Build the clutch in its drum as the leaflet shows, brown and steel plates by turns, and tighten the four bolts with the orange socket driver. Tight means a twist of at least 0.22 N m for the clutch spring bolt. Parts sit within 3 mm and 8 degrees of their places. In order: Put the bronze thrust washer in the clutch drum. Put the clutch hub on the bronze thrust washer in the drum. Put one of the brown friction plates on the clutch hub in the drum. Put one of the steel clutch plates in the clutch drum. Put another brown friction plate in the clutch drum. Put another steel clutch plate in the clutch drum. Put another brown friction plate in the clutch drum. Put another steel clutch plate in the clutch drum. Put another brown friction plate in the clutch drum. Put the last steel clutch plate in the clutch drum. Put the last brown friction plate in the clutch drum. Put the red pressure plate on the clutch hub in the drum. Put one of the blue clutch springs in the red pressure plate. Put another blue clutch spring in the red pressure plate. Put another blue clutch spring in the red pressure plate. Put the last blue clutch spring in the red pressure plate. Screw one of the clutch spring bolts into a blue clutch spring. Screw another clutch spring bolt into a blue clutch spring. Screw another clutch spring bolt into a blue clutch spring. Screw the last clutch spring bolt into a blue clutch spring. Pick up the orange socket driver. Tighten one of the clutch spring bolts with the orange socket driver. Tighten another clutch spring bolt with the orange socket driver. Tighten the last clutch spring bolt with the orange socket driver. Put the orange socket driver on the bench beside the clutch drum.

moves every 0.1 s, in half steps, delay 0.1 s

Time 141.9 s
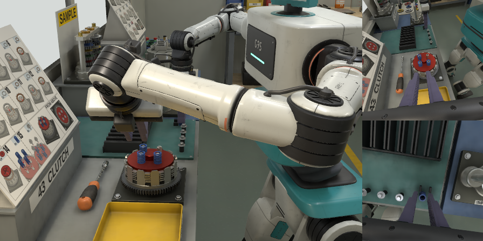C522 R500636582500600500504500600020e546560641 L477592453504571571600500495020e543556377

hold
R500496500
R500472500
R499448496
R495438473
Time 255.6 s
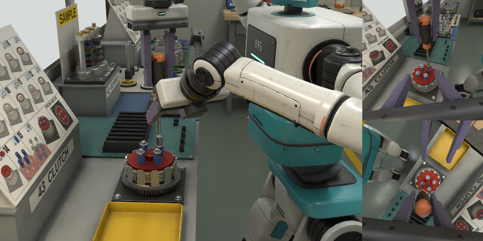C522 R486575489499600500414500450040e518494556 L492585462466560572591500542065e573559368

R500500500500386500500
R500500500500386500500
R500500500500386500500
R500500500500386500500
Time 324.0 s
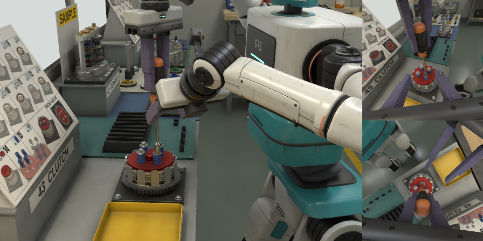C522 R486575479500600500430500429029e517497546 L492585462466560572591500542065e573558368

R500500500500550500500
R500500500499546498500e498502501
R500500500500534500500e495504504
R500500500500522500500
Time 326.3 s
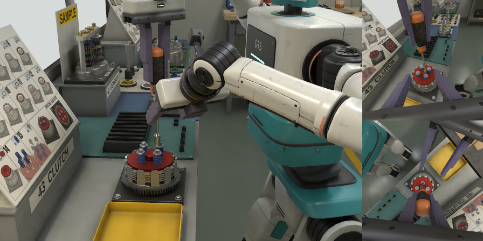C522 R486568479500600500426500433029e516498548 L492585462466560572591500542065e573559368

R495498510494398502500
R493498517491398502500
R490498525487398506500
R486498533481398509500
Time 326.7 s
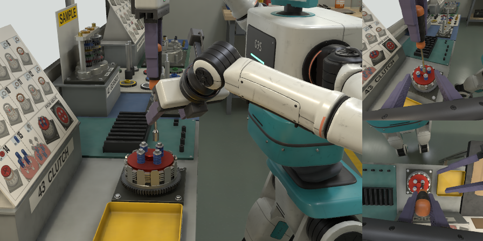C522 R485567481500600496494496400029e509502555 L492585462466560572591500542065e573559368

R483498541476400513500
R481500545475400517500e474540605
R480502547473400524500
R480502550472402529500
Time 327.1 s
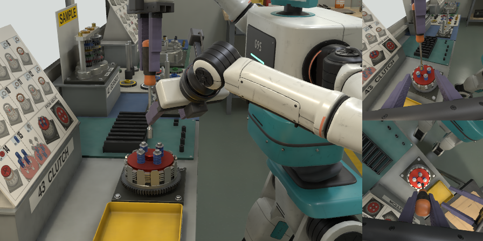C522 R481567490499598478566485427029e502509576 L492585462466560572591500542065e573559368

R478506554472404535500
R478510554472406541500 L498500504500502500460
R480512550473408545500e513576594 L487496519497510497500
R478512545475410551500 L476492537496518495500
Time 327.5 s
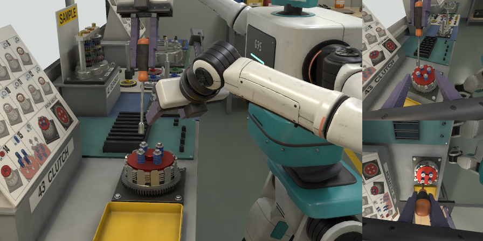C522 R476568501497590456600500493029e500525601 L491585462467560573591500542065e572559368

R480514541475414556500 L464488553496526493500
R483514539477416559500 L457486564495532491500
R485514532481418564500 L457484569495534491500
R488512523485422568500e526542536 L457484569495534491500
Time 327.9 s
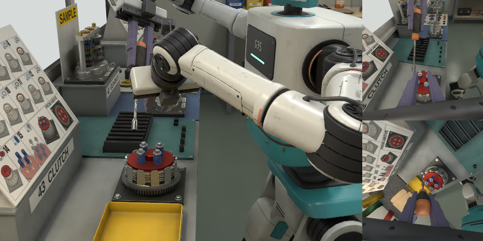C522 R472571511497578438575543550029e505542617 L484583473484564575597496524025e549559374

R493508517491424572500 L456484568495534491500
R495504512497430566500 L454486569495534491500e396480591
R497502505499456541500 L454486569493532492500
L458490568495530494500
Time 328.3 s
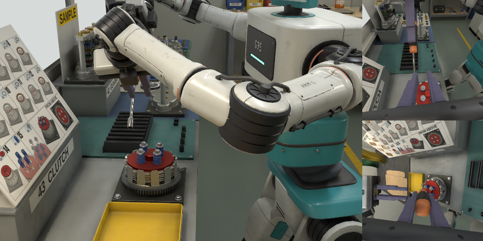C522 R470573515497571430507570571029e509549623 L475579489510567574599489497025e523556392

L473504563496522495500
R502498499498500501500 L490520556497514497500
L503528543
L505526530501500502475
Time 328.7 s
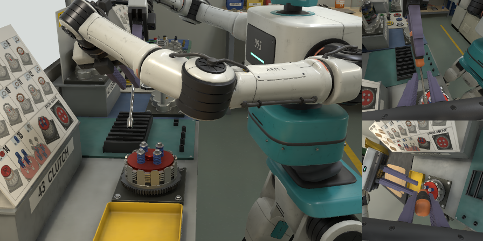C522 R470574515497571430498570571029e510550623 L469580503526569568596484479025e509554413

L505516515
hold
hold
hold
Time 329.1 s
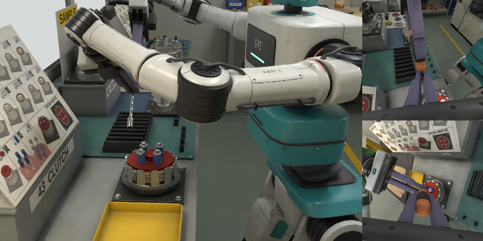C522 R470574515496571429498571571029e510550623 L470584507526568568596484479007e508556414

hold
R500500500500500500517
hold
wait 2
R501498504
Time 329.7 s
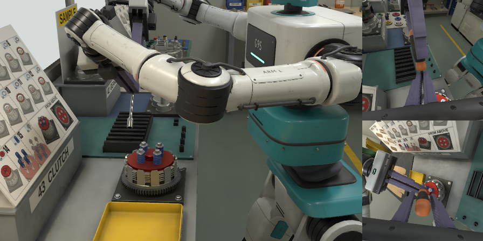C522 R470574515497571429498571571046e510550623 L470584507526569568597484479006e509556414

R500486516
R501470528
R501456544
R502448554
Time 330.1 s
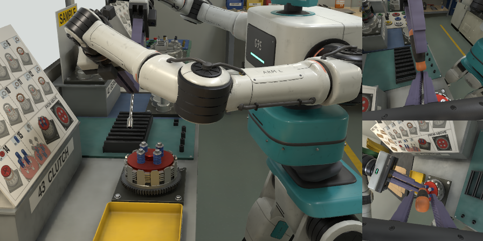C522 R470570518496571429498571571046e511549624 L470584507526568568597484479006e509556414

R503448553
R502454546
R500464534
R500474524
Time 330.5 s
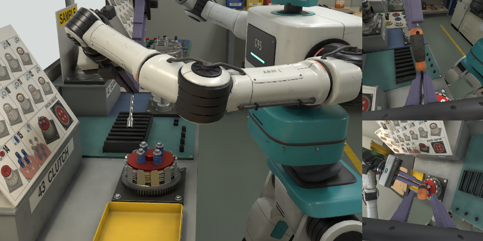C522 R471559529496571429498571571046e516548627 L470584507526568568597484479006e509556414

R501488513
hold
hold
hold
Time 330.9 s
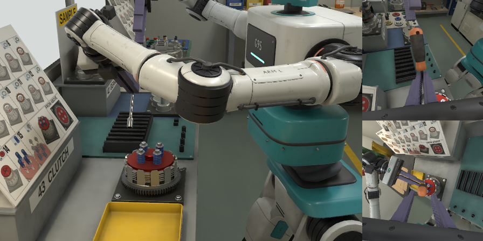C522 R471556533496571429498571571046e517547628 L470584507526569568597484479006e509556414

hold
R512510516 L496504495488484489500
R522522534 L494510490477466477500
R528530550 L493512485470446465500
R529534552 L490516482463426455500
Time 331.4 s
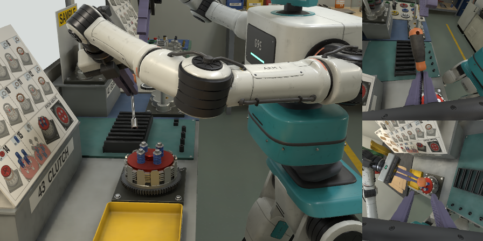C522 R474559538496571429498571571046e520549631 L469585505523573564596471499006e509553414

R525528541 L489516481461416452500
R518520530 L490518479462412453500e508444503
R509510516 L489518478466408458500
L489518478467406462500
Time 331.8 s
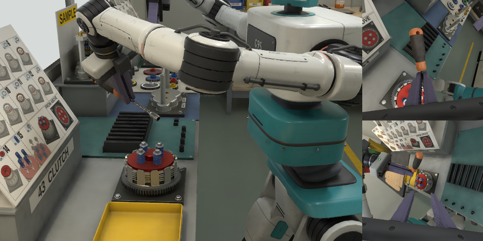C522 R479565546496570429498571571046e531553636 L467589501513584552560452564006e511543413

L487518476470404465500
L487518479472402468500
L487518479475400474500
L489518478477398480500
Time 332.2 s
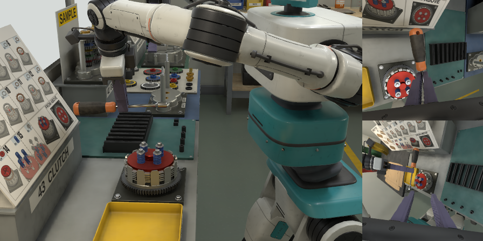C522 R479565546496571429498571571046e531553637 L464593496502593537487463592006e513533415

L489520478483396483500e514446525
L487522479485394486500
L484524479486394491500
L484530479489398496500
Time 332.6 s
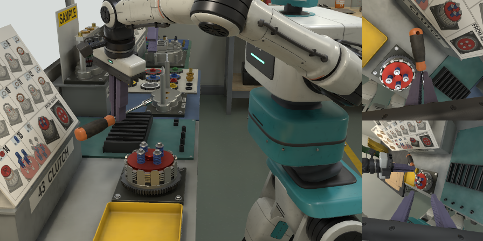C522 R479565546497571429498571571046e531553637 L461598491490597520420480557006e516522420

L482536479490418504500
L479544479487442509500
L473564484487468509500
L467582489490488506500
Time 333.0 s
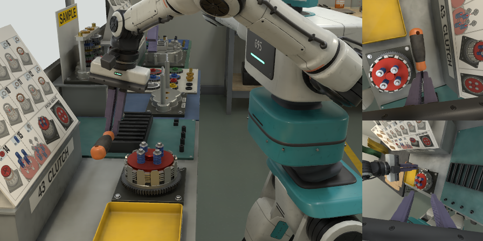C522 R479565546496571429498571571046e531553637 L457608487479598503403479508006e517515430

L464592495494498502500
L465590499
L472580501
L477568501
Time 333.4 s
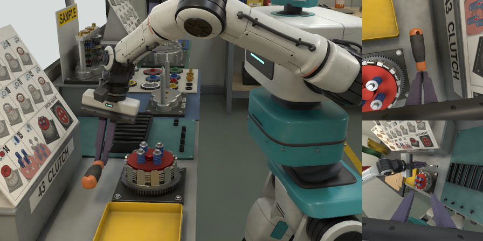C522 R479565546496571429498570571046e531553637 L449628486478598498403478506006e510525438

L484552503
L490538501e489534496
L496524501e493526492
L500516500501500502513e496514495
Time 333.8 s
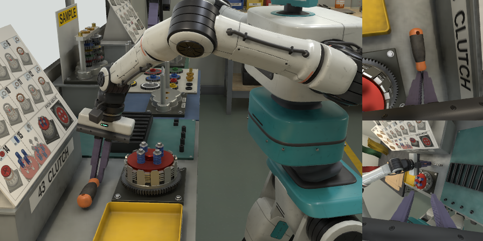C522 R479565546496571429498571571046e531553637 L446638486478597499403478507006e506535439

L500508500
L502504499500500500500
hold
hold
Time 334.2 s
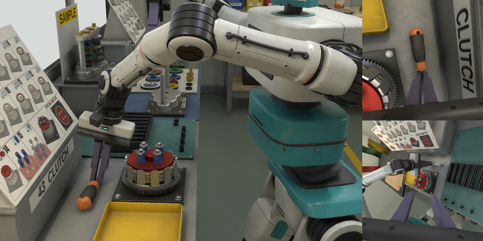C522 R479565546496571429498571571046e531553637 L446640486477597499403477507015e505536439

L500500500
L500496500
L506472500
L513444502
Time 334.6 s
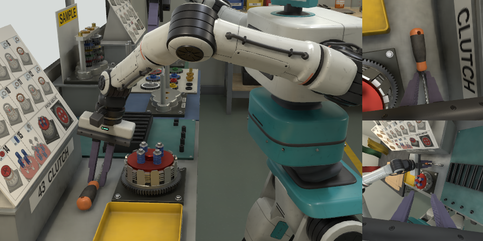C522 R479565546497571429498571571046e531553637 L446639486477597499403477507019e505536439

L518420503
L524406500500500500531
L530400501
L537402500
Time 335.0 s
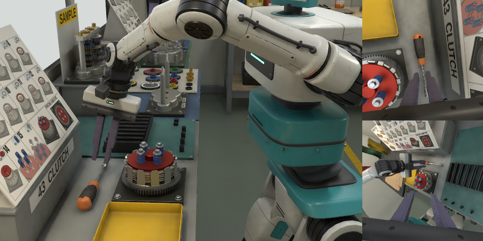C522 R479565546497571429498571571046e531553637 L451621486476597499403476507019e510526435

L540410497
L537418497
L530436498
L521456497
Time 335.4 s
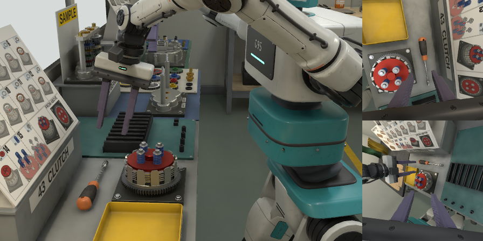C522 R479565546497571429498571571046e531553637 L459601486476597499403476507050e518514430

L511480498
hold
hold
hold
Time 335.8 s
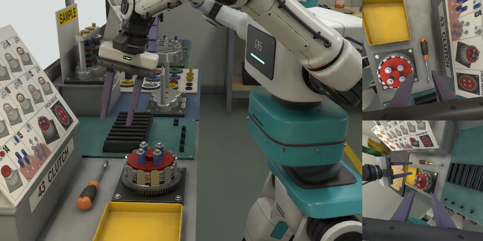C522 R479565546497571429498571571046e531553637 L461597486477597499403477507050e521511429

L500500500
hold
hold
hold
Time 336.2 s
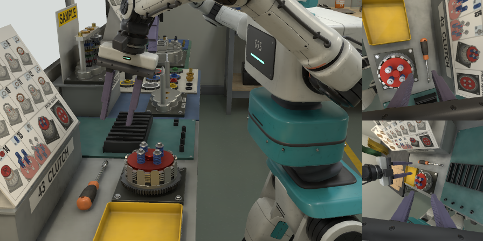C522 R479565546496571429498571571046e531553637 L461597486477597499403477507050e521511429

hold
hold
hold
hold
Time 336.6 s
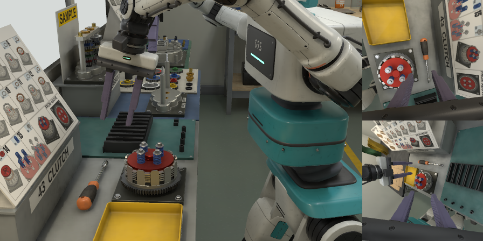C522 R479565546496571429498571571046e531553637 L461597486477597499403477507050e521511429

done
